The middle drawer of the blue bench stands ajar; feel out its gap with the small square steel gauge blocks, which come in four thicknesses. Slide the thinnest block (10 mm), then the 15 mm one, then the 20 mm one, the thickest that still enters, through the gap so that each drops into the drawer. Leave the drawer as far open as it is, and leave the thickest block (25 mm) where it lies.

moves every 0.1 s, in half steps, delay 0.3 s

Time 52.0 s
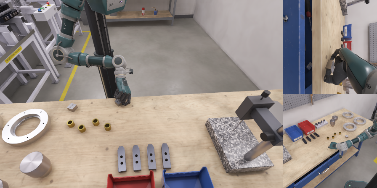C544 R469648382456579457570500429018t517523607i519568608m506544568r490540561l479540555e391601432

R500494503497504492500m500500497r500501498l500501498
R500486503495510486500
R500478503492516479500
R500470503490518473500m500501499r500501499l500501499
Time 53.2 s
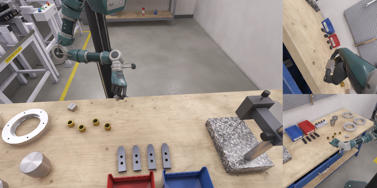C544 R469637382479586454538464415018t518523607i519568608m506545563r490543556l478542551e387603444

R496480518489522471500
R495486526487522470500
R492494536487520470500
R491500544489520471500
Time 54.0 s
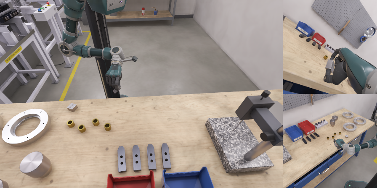C544 R467631391501582442490443419018t518523607i519568608m506545563r490543556l478542551e388605463

R494512529489520468500e502502503
R496514518487522470500e510504500
R497518510489522471500e516508488
R501522504490520470500e518510487
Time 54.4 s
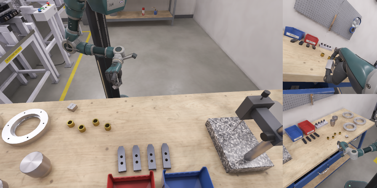C544 R466633399510575435465441427018t518523607i519568608m506545563r490543556l478542551e389605469

R500522500490520470500e522510489
R501522502490522470500e522510483
R501522502490522470500e526510488
R500520500489520471500
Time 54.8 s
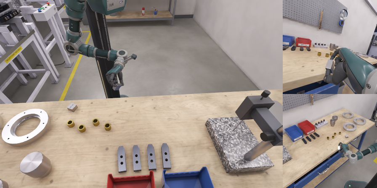C544 R466637399515567427442446439018t517523607i519568608m506545563r490543556l478542551e393607467

R500520500489520471500
R500522500490520470500t503517493
R500522500490522470500
R500522500490522470500
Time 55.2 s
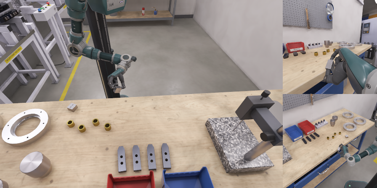C544 R466641399516557419423456454018t517523607i519568608m506545563r490543556l478542551e399609467

R502522499490520470500
R503522500490520470500
R503522500490520470500
R500520500489520471500
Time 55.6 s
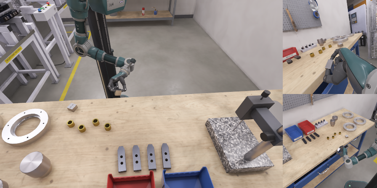C544 R466646398515546413409473470018t519523607i519568608m506545563r490543556l478542551e406611470

R500520500490520473500e530506500
R501516502492518476500e528504497
R501512502495512484500
R501506502497506490500
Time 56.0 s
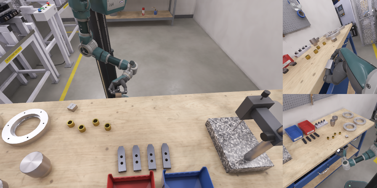C544 R466650397510536407401492486018t519523607i519568608m506545563r490543556l478542551e414612471

hold
hold
R500498500
R500502497
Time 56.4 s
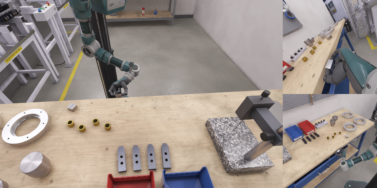C544 R466652397507533406400500492018t519523607i519568608m506545563r490543556l478542551e416612471

R502504496501500502500
R502506496
R502508496501502502500
R500508497
R501508502
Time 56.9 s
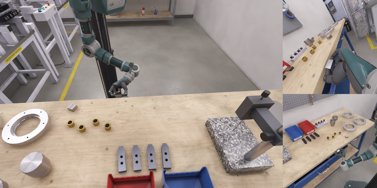C544 R466653396507533406400499492018t519523607i519568608m506545563r490543556l478542551e417612471

hold
R498502501t501513495i501487494
Rt500505498i500495498
Rt500499500i500501500
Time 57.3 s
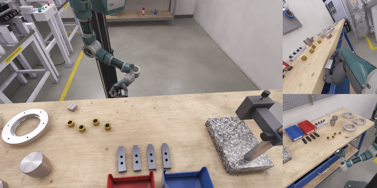C544 R466655396506534406400499493018t519523607i519568608m506545563r490543556l478542551e418613470

Rt500498500
Rt500497500i500502500
Rt500497500i500502500
Rt498495500i499507500m500499505r500498503l500499501
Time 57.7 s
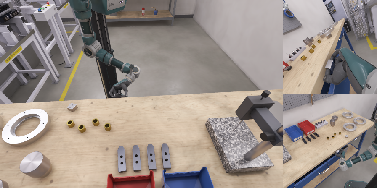C544 R466655396506534406400499493020t518523607i518570609m506545563r490543556l478542551e418613470

Rt498497499i498506499m500499506r500498506l501498505
Rm500500507r500498506l500498504
Rm500500506r500500503l501499506
Rm500500505r500500502
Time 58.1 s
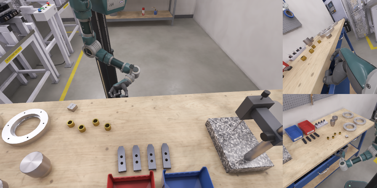C544 R466655396506534406400499493026t517518607i518574608m506544565r490541558l478541552e418613470

Rr500500502l501499503
Rl500500502
Rm500500501r500500502l500500501
Rr500500502
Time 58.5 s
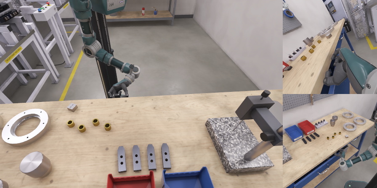C544 R466655396506534406400499493028t517518606i517577607m506544573r490540563l479539558e418613470

R500500507
R500500523507500500500
R498502541513500500500e482498513
R497510547517500500500e480498503
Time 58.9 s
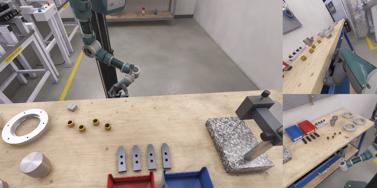C544 R466655396506534406400499493028t517518606i517577607m506544574r490540566l479539559e418613470

R496520538517498500500e485498504
R497528520514500502500e498498504
R500532507511500502500
R504524495507500500500
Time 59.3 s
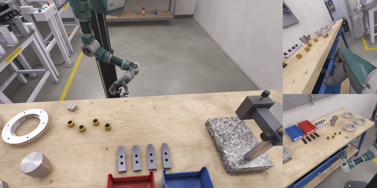C544 R465658404507544411400500492028t517518606i517577607m506544574r490540566l479539559e415612472

R503514490504500499500
R500506490503500500500
R500502493
R500500493
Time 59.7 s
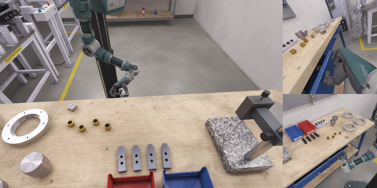C544 R465663404507550413400500493028t517518606i517577607m506544574r490540566l479539559e416612472

R502500493
hold
hold
hold
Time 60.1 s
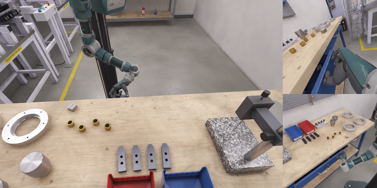C544 R465664402506550414400500493028t517518606i516577607m506544574r490540566l479539559e417612471

R501500494
R501500492
Rt499500500i499499501
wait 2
R501486514i499500501
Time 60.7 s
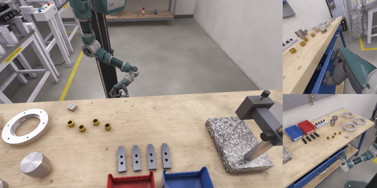C544 R465664402506550414400500493028t516518606i516577607m506544574r490540566l479539559e417613471

R500470530503500500500
R499450536510500500500t501500500
R499432528518500501500t500497501i499503500e476494518
R498420521524500502500t499492509i499508509e480496513
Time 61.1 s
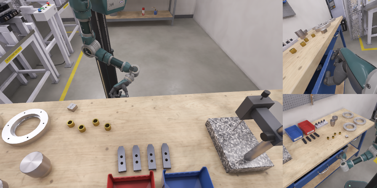C544 R465662403506550414400500493027t516518606i516576608m506544574r490540566l479539559e415612473

R499416516525500504500t499489515i499513517e490496510
R499418516525500504500t497485515i500515514e500498510
R501422514524500502500t499483509i501513507e509500506
R500436513521502502500t504483502i501514500e515502506
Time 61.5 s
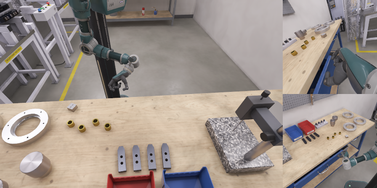C544 R465647409506563422400500492036t515512612i515583615m506544574r490540566l479539559e411611476

R502454509514502502500t502489499e521500514
R501476504e515498514
R500492503501500502500
hold
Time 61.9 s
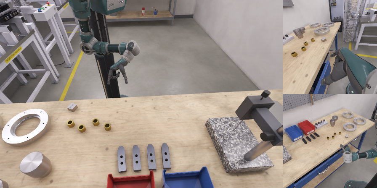C544 R465633412505575434400501492067t516491624i515603625m506544574r490540566l479539559e414611479

hold
hold
hold
hold
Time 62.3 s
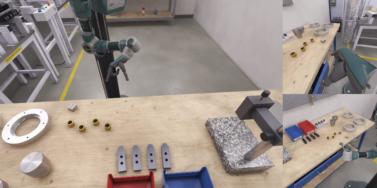C544 R464631412505576436400500492072t516488623i516605624m506544574r490540566l479539559e415611479

hold
hold
hold
hold
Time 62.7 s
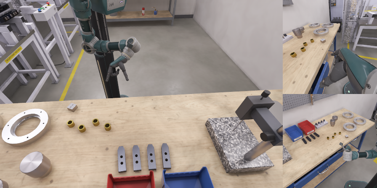C544 R464631412505576435400500492072t516488623i516605624m506544574r490540566l479539559e415611479

hold
hold
hold
hold
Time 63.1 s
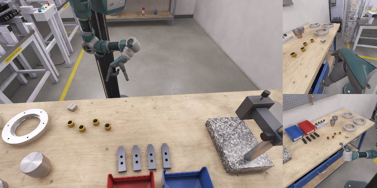C544 R464631412505576435400500492072t516488623i516605624m506544574r490540566l479539559e415611479

done
